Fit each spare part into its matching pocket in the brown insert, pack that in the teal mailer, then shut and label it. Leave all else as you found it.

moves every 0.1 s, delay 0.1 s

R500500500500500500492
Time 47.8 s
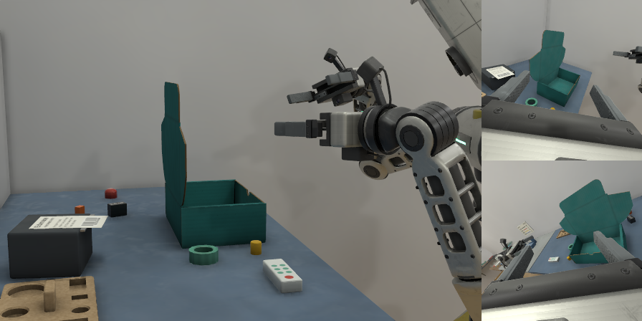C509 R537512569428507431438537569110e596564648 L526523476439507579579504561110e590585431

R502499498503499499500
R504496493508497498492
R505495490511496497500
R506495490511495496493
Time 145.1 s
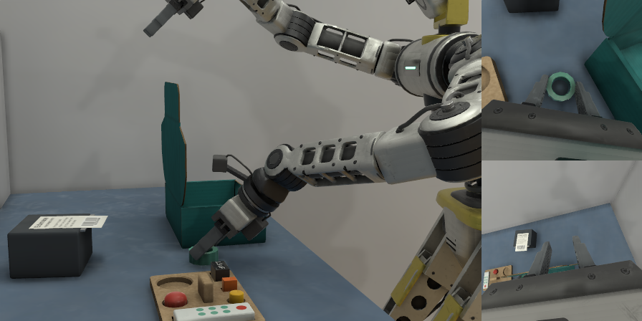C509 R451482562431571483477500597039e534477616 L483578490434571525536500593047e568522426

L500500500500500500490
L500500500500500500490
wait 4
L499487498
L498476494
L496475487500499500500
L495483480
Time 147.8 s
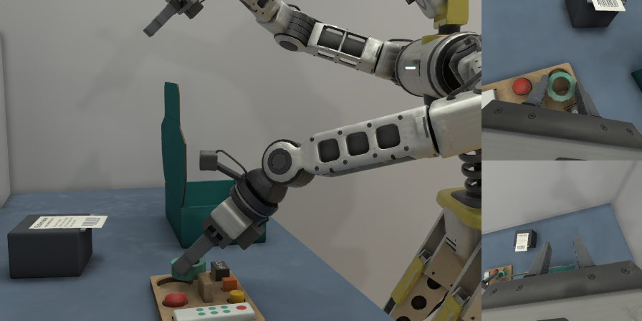C509 R451482562431571483477500597039e534477616 L480571455432571520528500596047e581511418

hold
hold
L500500501
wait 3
L494502500498500493500
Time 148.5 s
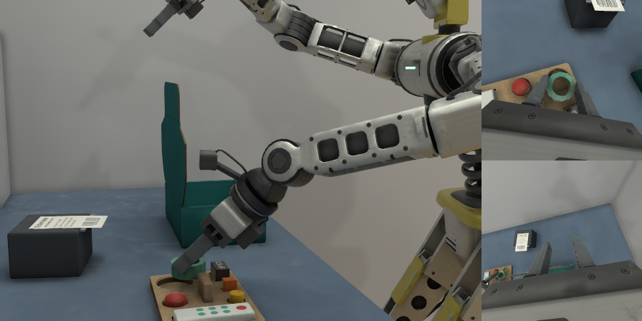C509 R451482562431571483477500597039e534477616 L480571455432571520528500596047e581511418

L488504501496500487500e474503509
L487506502496500487500
L490507502497500491500
L493506502
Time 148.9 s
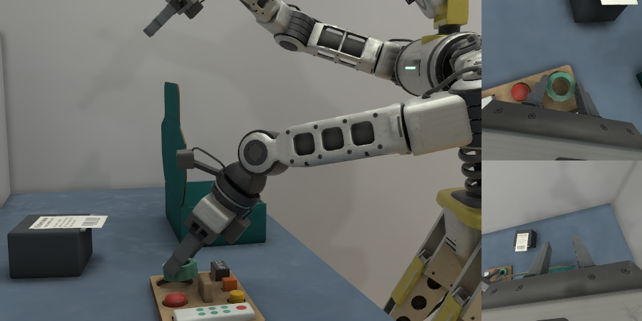C509 R451482562431571483477500597039e534477616 L475573455444581516528500596047e571513421

L494503502500500500500
L497503501502500505500
L500504499503500510500
L502505498503500512500
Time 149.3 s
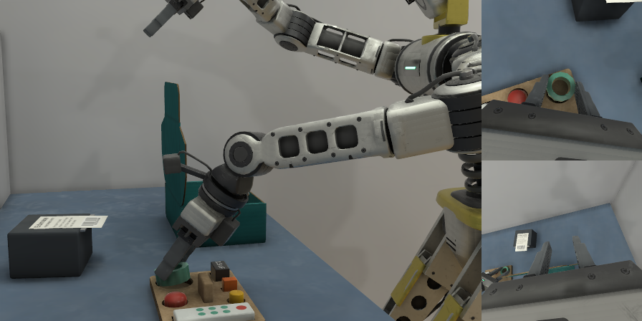C509 R451482562431571483477500597039e534477616 L473574456441579517528500596047e572514421

L503505499503500510500
L502505500502500505500
L502504500500500501500
hold
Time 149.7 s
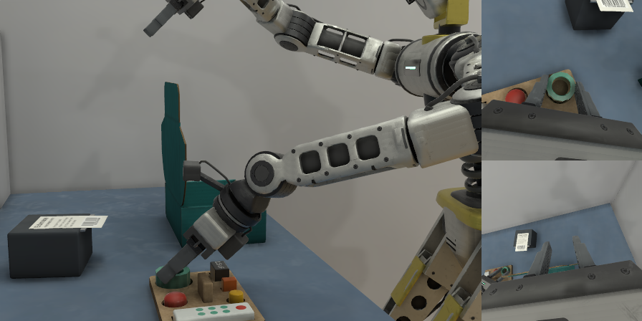C509 R451482562431571483477500597039e534477616 L474575456432570520528500596047e575514420

hold
L504496499
L507490498
L510487497
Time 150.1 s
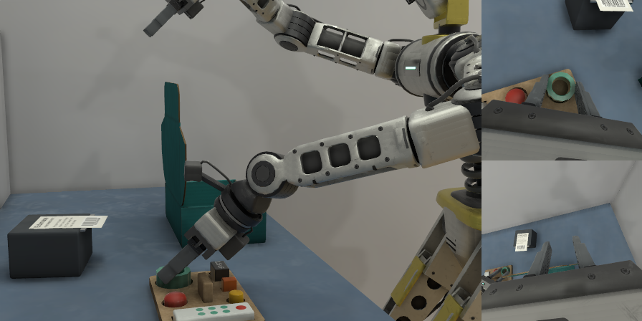C509 R451482562431571483477500597039e534478616 L475574456432571520528500596047e576513419

L514491496
L510496497
L504499499
hold
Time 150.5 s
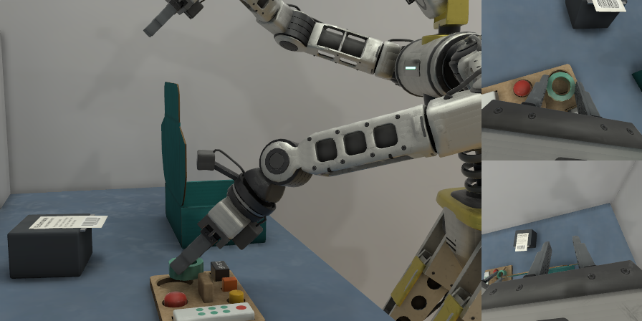C509 R451482562431571483477500597039e534477616 L479571454432571520528500596047e580510418

hold
L495501501498500494500
L491504502497500488500
L489505503497500488500
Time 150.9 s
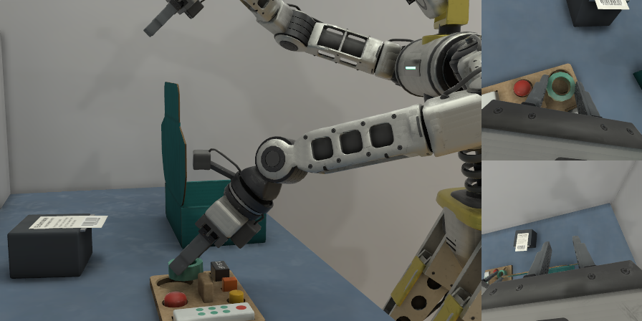C509 R451482562431571483477500597039e534477616 L477572455438577518528500596047e576512419

L491507503497500491500
L493505503498500495500
L494504502
L495503501500500501500
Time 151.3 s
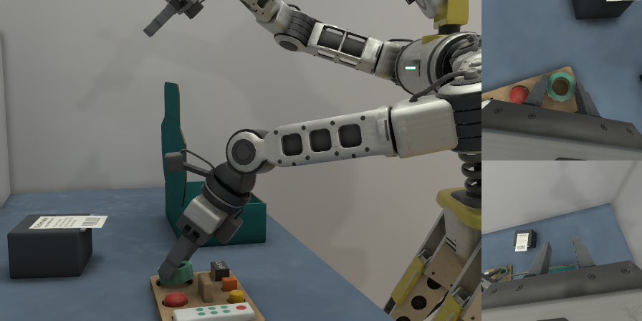C509 R451482562431571483477500597039e534477616 L474574456445582516528500596047e570514422

L496502501501500503500
L499502500502500506500
L501503499503500509500
L502504500503500510500
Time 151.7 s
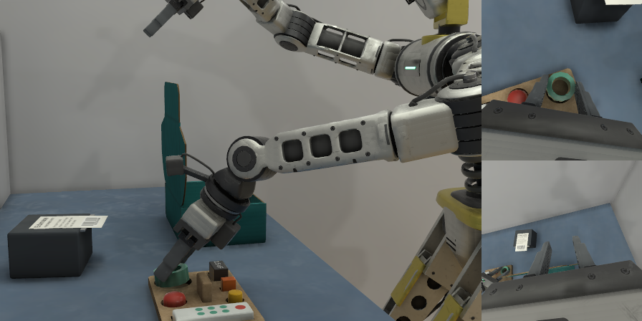C509 R451482562431571483477500597039e534477616 L473575456439577518528500596047e572514421

L502503500503500510500
L502502500
hold
hold
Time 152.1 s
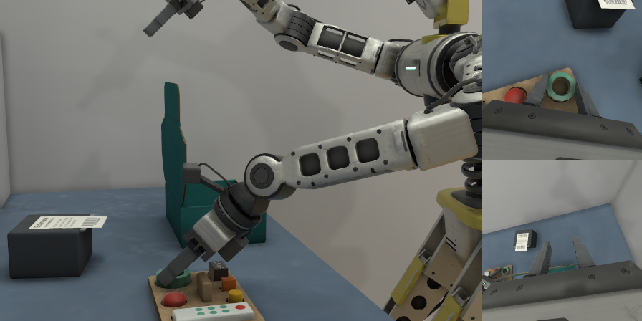C509 R451482562431571483477500597039e534477616 L474576456432571520528500596047e575515420

L501502499
L502504499500500500511
hold
hold
hold
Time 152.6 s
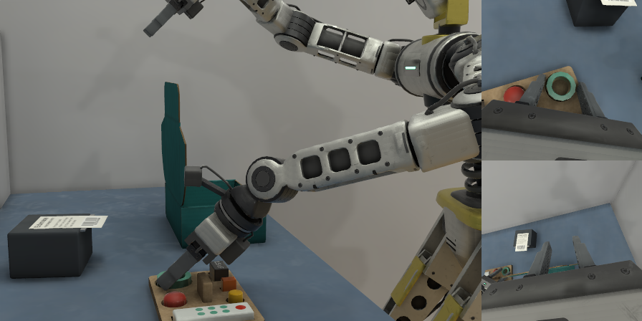C509 R451482562431571483477500597039e534477616 L474577456432571520528500596058e575515420

L500498500
L501488500500501500500
L501477499500503500497
L503479497500506500500
L504488496500510500500
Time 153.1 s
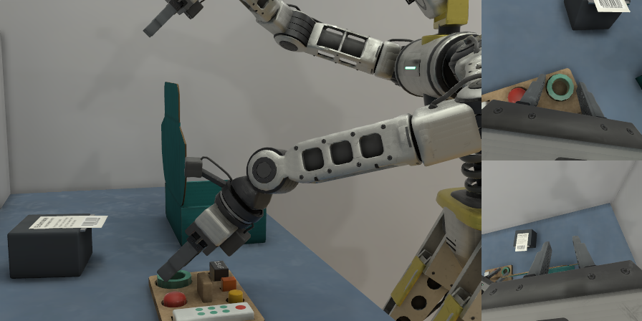C509 R451482562431571483477500597039e534477616 L475570455433571523532500595055e577512419

L505494495500512500500
L506494495500512500496
L507495495500512500500
L506495495500513500500
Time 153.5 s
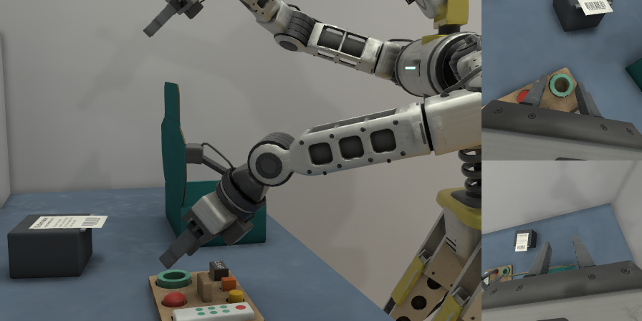C509 R451482562431571483477500597039e534477616 L477568453438571533546500589051e579510418

L506495494500513500500
L507495494500513500495
L507495494500513500500
L507495493500513500500
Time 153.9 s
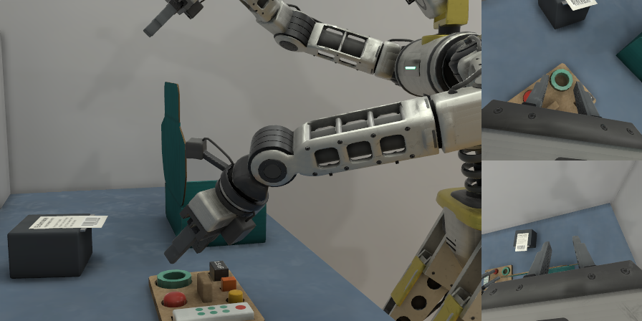C509 R451482562431571483477500597039e534477616 L480566451445571544562500578046e580510418

L506495494500513500500
L506496494500512500496
L506497493500512500500
L506498492500512501500
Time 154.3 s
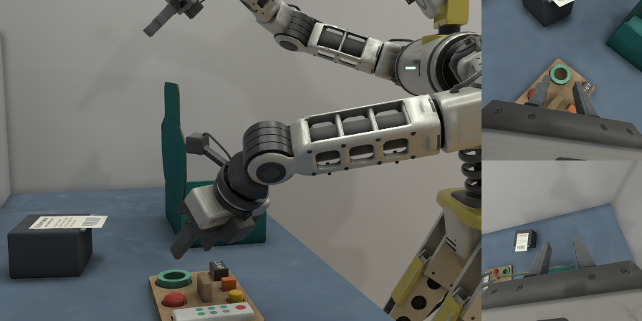C509 R451482562431571483477500597039e534477616 L483564448454571553575500566042e579511418

L506498492500512501500
L506499492500512500500
L506498492500513500500
L506499491500513500497
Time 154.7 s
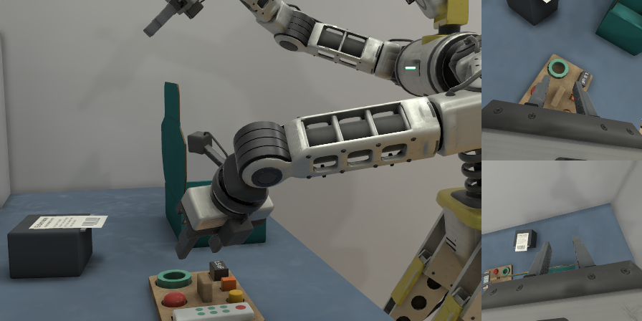C509 R451482562431571483477500597039e534477616 L485563444464570561586500551042e575513420

L506500490500512500500
L506501491500512500500
L506501490499513500500
L506501489499513499500
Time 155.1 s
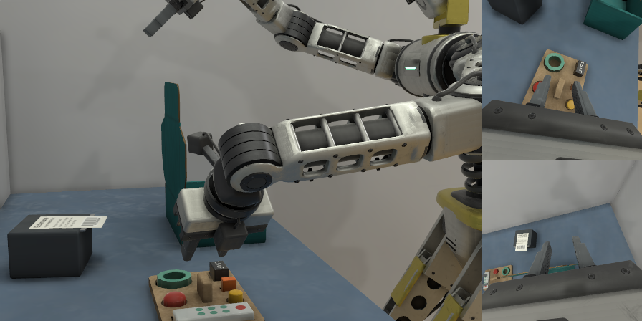C509 R451482562431571483477500597039e534477616 L488563440477570567595500532039e570514422

L504501493500508499500
hold
hold
hold
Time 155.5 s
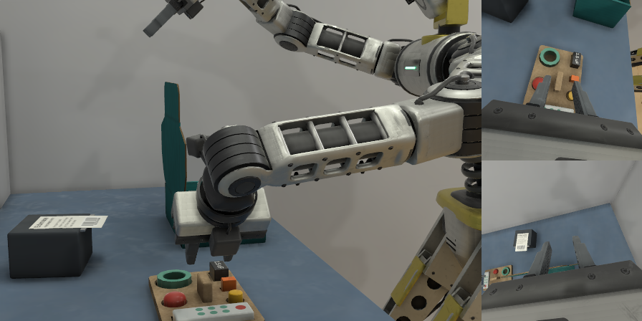C509 R451482562431571483477500597039e534477616 L489563438482570569597500525039e566515424

L498507506500500500491
L496515512500500500486
L495519513e498503503
L497519509e499503503
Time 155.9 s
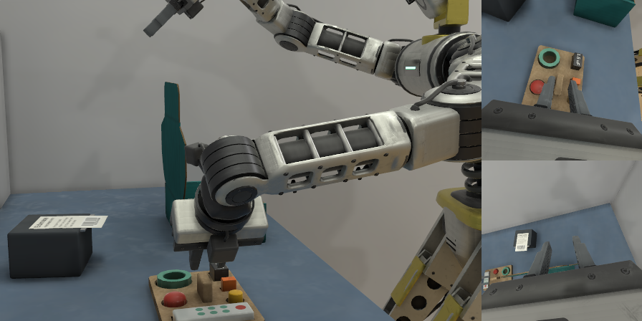C509 R451482562431571483477500597039e534478616 L488568442483571569597500525025e566516425

L499517504
L500516501
L500510500
L499503500499499500497
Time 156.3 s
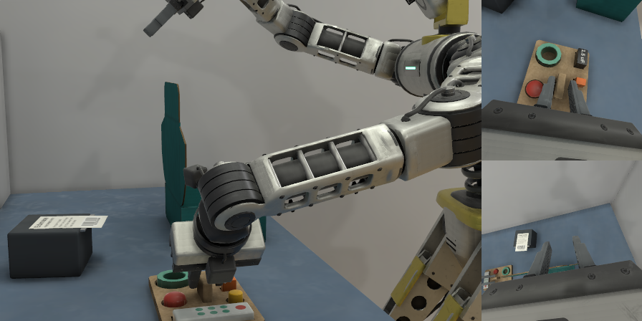C509 R451482562431571483477500597039e534478616 L488575443482571569597500525025e564519426

hold
L500499500500500500478
hold
hold
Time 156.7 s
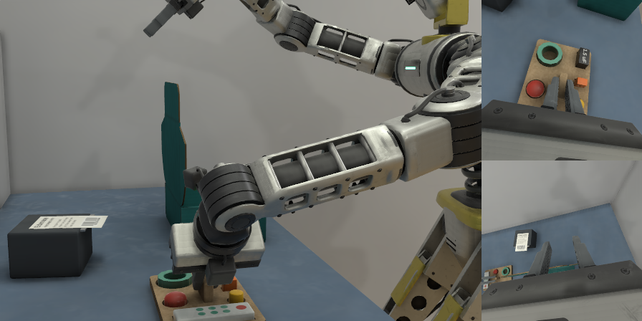C509 R451482562431571483477500597039e534478616 L488574443482571568597500526013e565519426

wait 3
L500489500
L502477501
L507472506500501501500
L514475512
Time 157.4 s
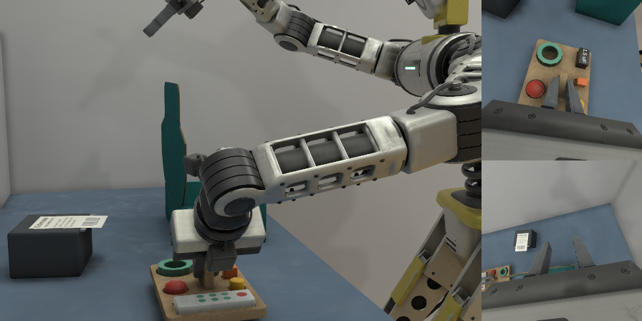C509 R451482562431571483477500597039e534478616 L489567444482571568597500525013e568515424

L519479518501502500500
L521482522501503500500
L520484524
L518485524500502500500
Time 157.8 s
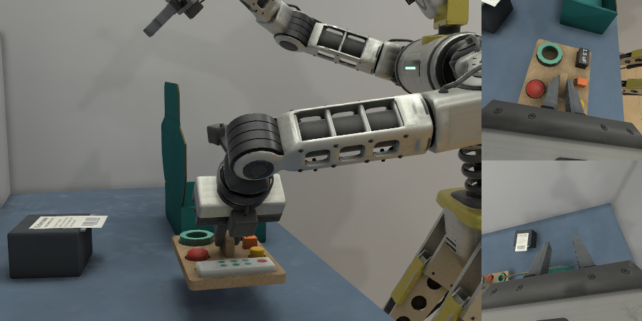C509 R451482562431571483477500597039e534478616 L497559453484571569597501522013e577511419

L515486524
L513487524500502500500
L510488525500502500500
L508488526501502500500
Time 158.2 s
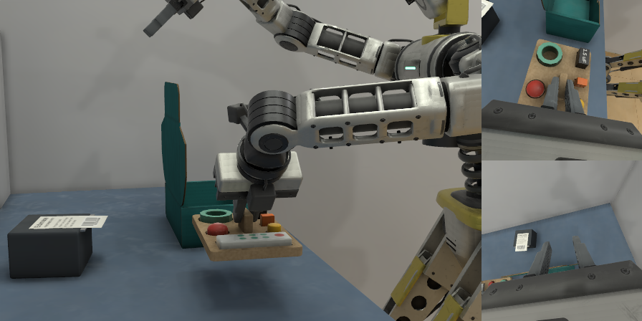C509 R451482562431571483477500597039e534478616 L503554463486571569598501520013e582508417

L506489527
L505490527500501500500
L503491528500501500500
L501491528
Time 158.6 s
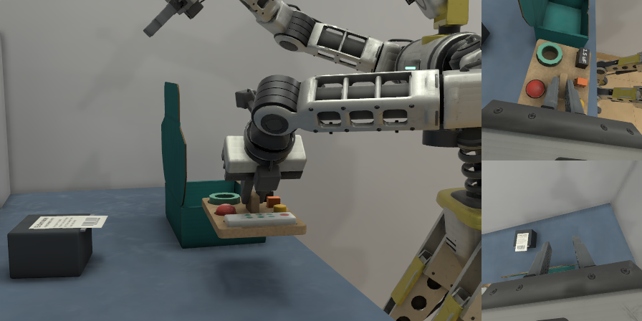C509 R451482562431571483477500597039e534478616 L505550475487571569598500518013e582507417

L500493528
L499494528
L498494529
L498495529
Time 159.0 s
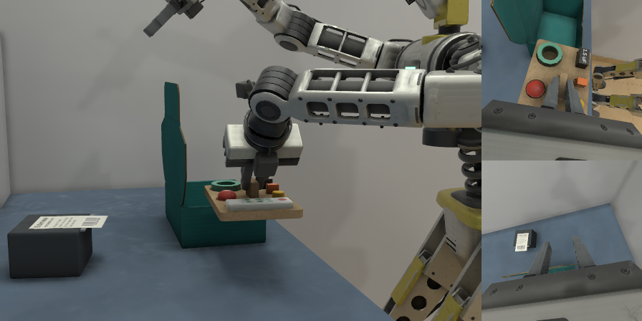C509 R451482562431571483477500597039e534478616 L504547487487571569598500518013e577509418

L497496529
L496497529e483502507
L496497528
L496498528
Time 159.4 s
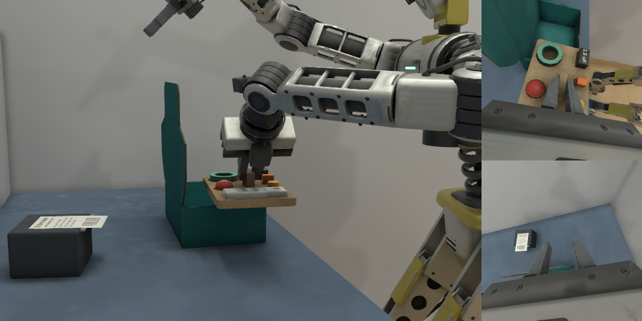C509 R451482562431571483477500597039e534477616 L503546499487571569598500518013e570510421

L495499528500499500500
L494499528
L494499528
L494500528501499500500
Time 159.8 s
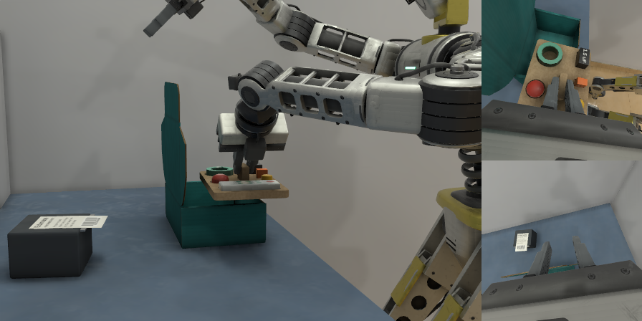C509 R451482562431571483477500597039e534477616 L501546511487571569598500519013e562513426

L493500527
L492501526500499500500
L491501526500499500500
L491502526500498500500
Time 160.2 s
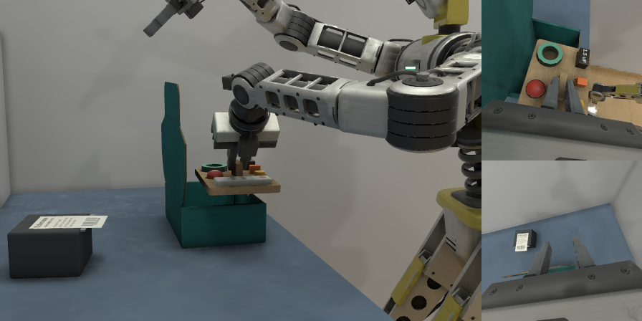C509 R451482562431571483477500597039e534477616 L497546523486571569598500520013e554515432

L489503525
L487503524
L485504524500499500500
L484505523500498500500e482500520
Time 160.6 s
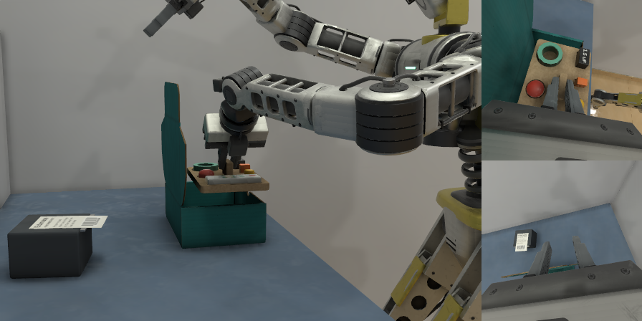C509 R451482562431571483477500597039e534477616 L491548535484571569597500522013e546517440

L481506523
L480506522500498501500
L487504514
L495501505
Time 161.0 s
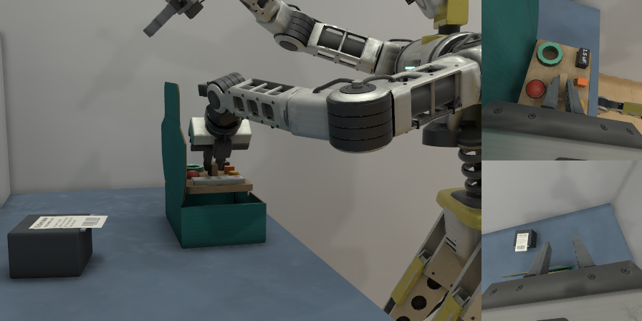C509 R451482562431571483477500597039e534477616 L485550542483571568597500524013e540517448

hold
hold
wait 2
L501500499
hold
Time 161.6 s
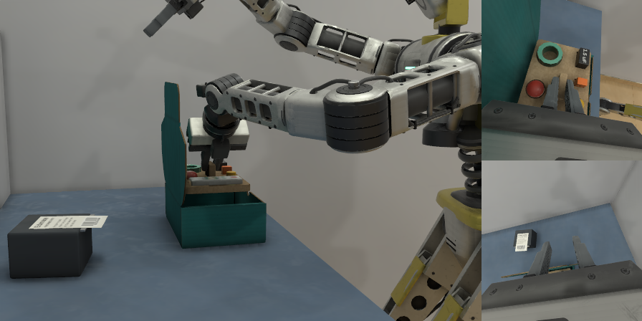C509 R451482562431571483477500597039e534478616 L485550542482571568597500525013e540517448

L500500499
hold
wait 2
L501512499
L502524497
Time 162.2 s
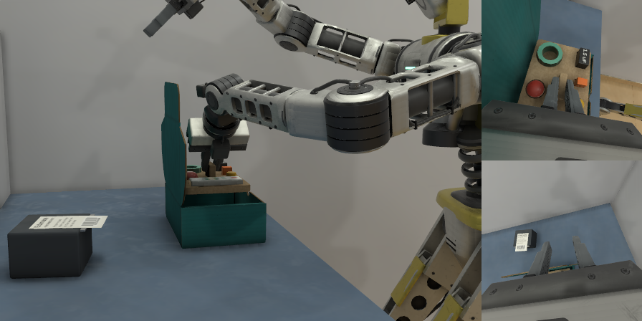C509 R451482562431571483477500597039e534478616 L485552541482571568597501524013e540518448

L502532497
L501531497
L500531498
L499529499
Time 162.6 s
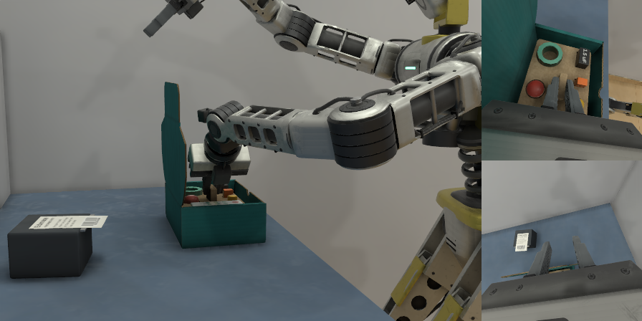C509 R451482562431571483477500597039e534478616 L485567540482571569597500525013e543524448

L499524499
L499518500
L500509499
L500503500
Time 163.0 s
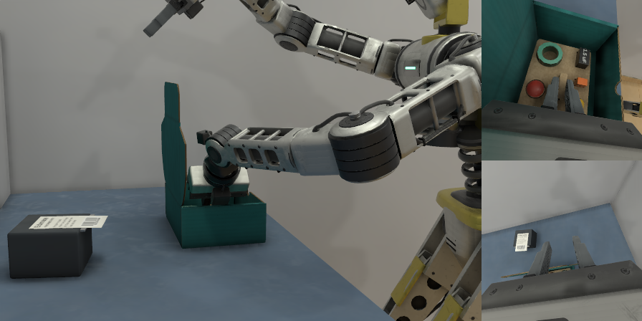C509 R451482562431571483477500597039e534477616 L485574540483571568597500524013e543528450

L500500500
hold
R500501501500499500504 L500500500500500500513
R500507505499495501500
R501514510497491501500
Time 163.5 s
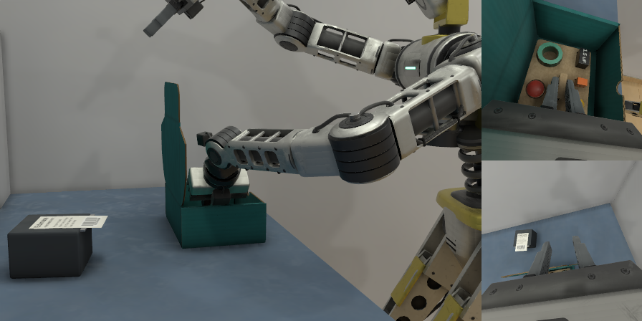C509 R451483562431571482475500597043e534479618 L485574540483571568597500524026e543528450

R502519513497490501500
R502519512497490500504
R503520511498490500500
R503520511498490500500 L500498500
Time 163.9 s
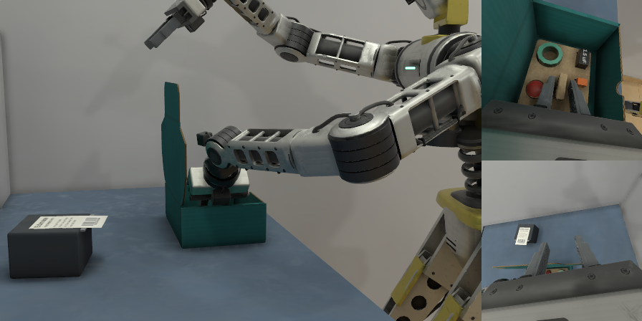C509 R452491568435569468460504592047e535487628 L485574540483571568597500525026e543528450

R504520510497489500500 L501485501
R504520509497489500505 L503469501
R504519508498489499500 L504459501
R504518507498489499500 L504456500
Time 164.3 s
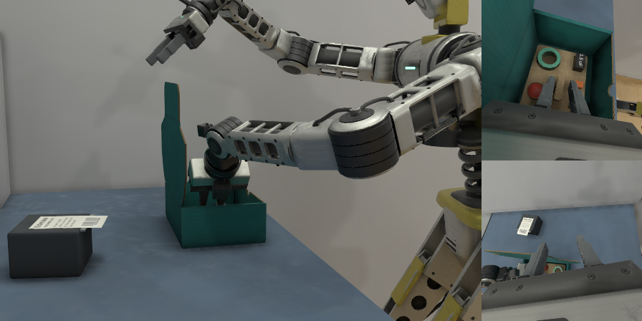C509 R454499571440567457448507585052e538495635 L486565540482571568597500525026e542523448

R503517507498489499500 L505457497
R503517506498488499503 L506461492500498499504
R503517506498487499500 L507471485501496499500
R503518505498487500500 L507480480501495499503
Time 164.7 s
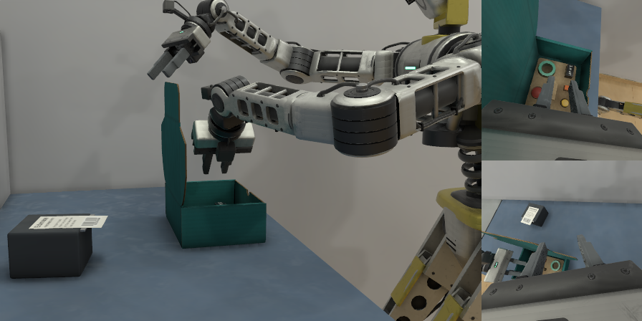C509 R455506574449567446434510574055e539500638 L488548538482571568596500527030e543516443

R503518505499487500500 L506485477501495498500e513490482
R504518505499487499500 L505486476500495498503e514490482
R504518504499487499500 L505486476500496498500e514490483
R503519503499487499500 L505486477501496498504
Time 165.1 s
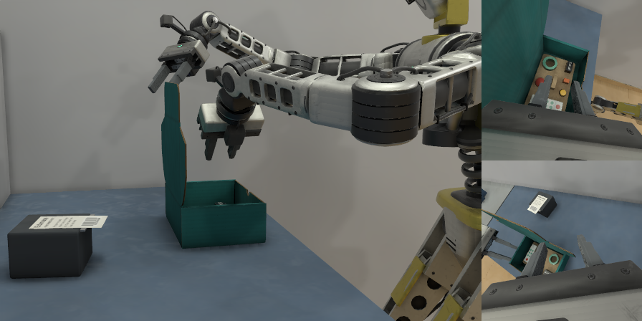C509 R457515576463566435420512558055e539505638 L491540527478571567594497534036e549512436

R503519502499487499500 L504485478501495499500
R503519501499487499500 L503484478501495499503
R504521501499486499500 L502484478501495498500
R504522500499485499500 L502484479501495498504
